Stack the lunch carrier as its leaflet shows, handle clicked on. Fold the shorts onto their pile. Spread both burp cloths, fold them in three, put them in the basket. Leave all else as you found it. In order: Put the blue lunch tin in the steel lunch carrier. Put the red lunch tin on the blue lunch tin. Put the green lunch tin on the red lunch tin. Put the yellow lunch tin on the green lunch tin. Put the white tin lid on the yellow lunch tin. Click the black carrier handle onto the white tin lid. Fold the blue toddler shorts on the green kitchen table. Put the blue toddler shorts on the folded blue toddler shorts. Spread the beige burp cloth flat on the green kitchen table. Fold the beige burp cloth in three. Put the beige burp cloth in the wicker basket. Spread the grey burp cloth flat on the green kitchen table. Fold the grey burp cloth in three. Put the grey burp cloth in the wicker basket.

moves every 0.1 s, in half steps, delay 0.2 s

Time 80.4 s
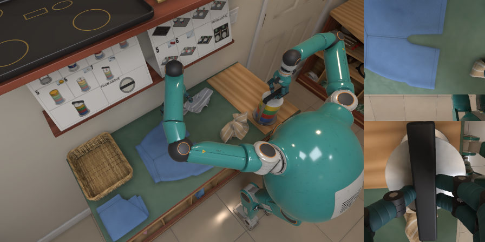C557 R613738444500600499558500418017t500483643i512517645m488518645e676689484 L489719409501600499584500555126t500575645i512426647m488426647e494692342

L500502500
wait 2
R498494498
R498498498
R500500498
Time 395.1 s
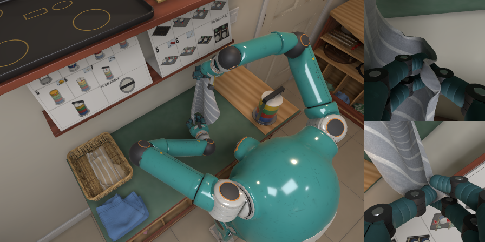C557 R515678419469582548406467495000t500505642i512514643m488509648e599645422 L508750414478538590403500476000t500506646i512496648m488499645e458696336

L498500500e492566463
Le496568464
Le500570465
L498498500e505568466
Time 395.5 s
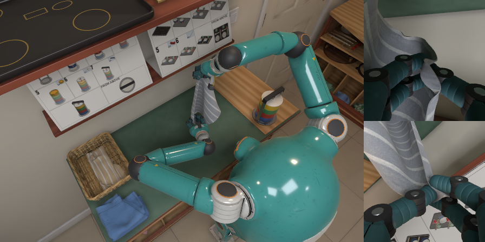C557 R515679419469582548406467496000t500505642i512514643m488509648e599645422 L508750414478538590403500476000t500506646i512496648m488499645e456711328

Le509568467
L500500498500498500500e515568468
Le520568469
R502504502496504501500 L495496497498504500500e506534470
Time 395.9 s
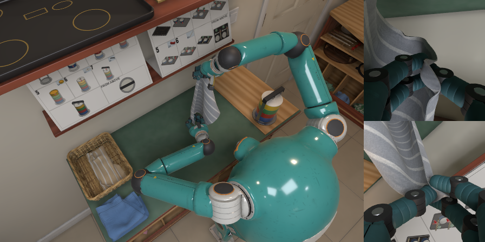C557 R515679419469582548406467495000t500505642i512514643m488509648e599645422 L508750414478538590403500476000t500506646i512496648m488499645e458725321

R507512505488508501500 L490490492492514500500e483484471
R512512508482512500500 L483480489488518501500
R514514507480512500500 L485478487486520501500m500520488
R512514508482512500500m500470484 L487480487484520500500
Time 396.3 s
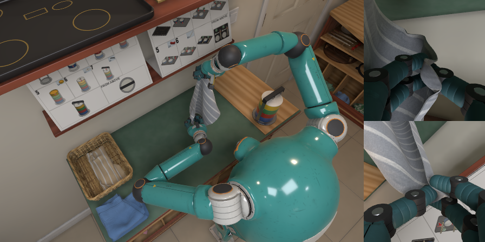C557 R517680419471585543406467503000t500505642i512514643m488509648e600646424 L506748412485543589401498484000t500506645i512496648m488499645e456725314

R512514508482514500500 L485478489484520500500
R511514506482512500500 L485480489486520501500
R511514506482512500500 L485480487486518501500
R512514508482512500500 L485480487485518499500
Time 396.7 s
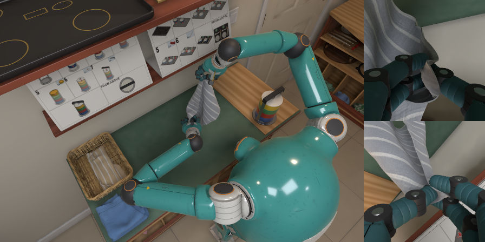C557 R520684421475591533407468516000t500506642i512513643m488511649e602649426 L503743409498553585400497499000t500506645i512497648m488499645e450710308

R514514509480514502500i500486494m500467482 L485480489486520501500
R514514507482512502500 L485480489486520501500
R512514508482512500500 L485480489484520500500
R512514508482512500500 L485478489484520500500t500470480
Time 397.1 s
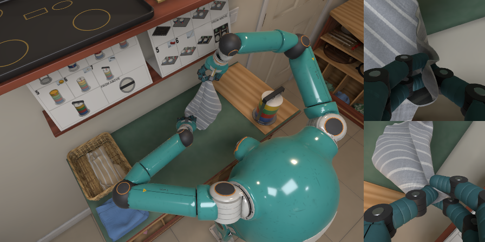C557 R522687422476595522409470530000t500506641i512513643m488511650e605652429 L500739406509561578401497514000t500506645i512497648m488499645e448696303

R512516508482512500500 L486478491486518501500
R512514508482512500500 L488480492486518503500
R512514508480512500500 L489484494485518505500
R512514508480512502500t500520485 L491484496485518507500
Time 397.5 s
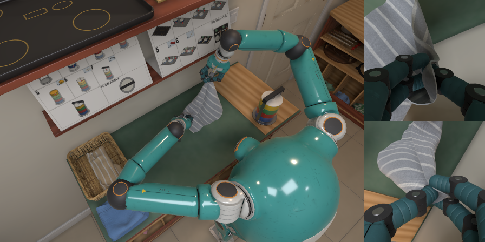C557 R525690423478597510413476542000t500506641i512513643m488511650e607656432 L497735404519570569404499528000t500506645i512497648m488499645e448685300

R514518509482512504500 L493486495486518509500
R517522511483510506500 L495486495484516512500
R519524512481510508500 L495486495484516512500
R520524514482510510500 L493486497486516511500
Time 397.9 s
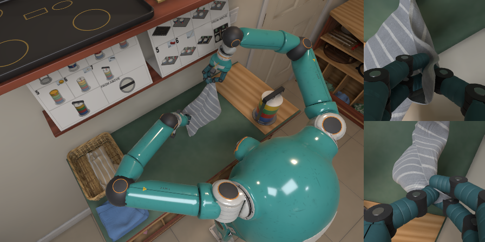C557 R528694425475597499417480552000t500507640i512513643m488511650e613661435 L495732403522578558409496540000t500506645i512497648m488499645e449681302

R519526512484510510500t500519486e544522513 L493486497486516511500
R519526512483510508500 L493486497486516509500
R519524512481510508500 L493486497486516509500
R518526515482512510500 L493488497486516511500
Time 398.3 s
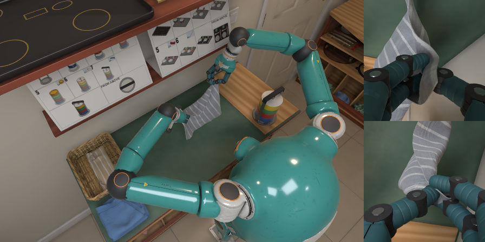C557 R532700427468594488423482561000t500507640i512513643m488511650e622666438 L494729402522586546415494552000t500506645i512497648m488499645e450678307

R517524513482510510500 L494486499486516511500
R519526512481510508500 L494484499486516511500
R519526512483510508500 L493486497486516511500
R519524512484510510500 L493486497486516511500
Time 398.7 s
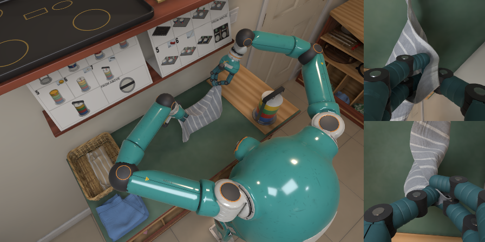C557 R536705430460589478430486570000t500507640i512513643m488512650e631673440 L492726401520592534422494563000t500506645i512498647m488499645e451676312

R519526512482510510500 L495486497486516511500
R519528512482510510500 L494486499486516511500
R517526513482510510500 L494488499486516511500
R517526513481510508500i500487495 L493486497486516511500
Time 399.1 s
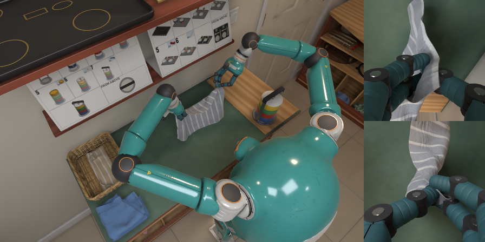C557 R540711432452583470436491576000t500507640i512513643m488512650e640679441 L491723400516596522431495572000t500506645i512498647m488499645e453673318

R519526512481510508500 L493486497486516511500
R519524512484510510500 L494486499486516511500
R519524512484510510500 L496486499486516511500e516482527
R512518510487508507500 L498490498490512508500e513484520
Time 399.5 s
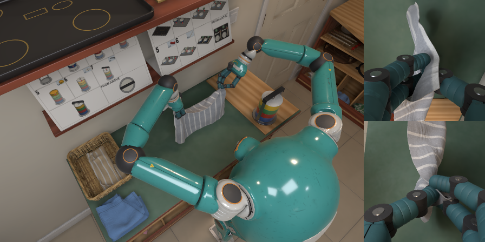C557 R544716435444575464443497582000t500507640i512513643m488512650e648685440 L489720400510599510441498581000t500506645i512498647m488499645e456671325

R505508503 L498496498495506503500
hold
hold
hold
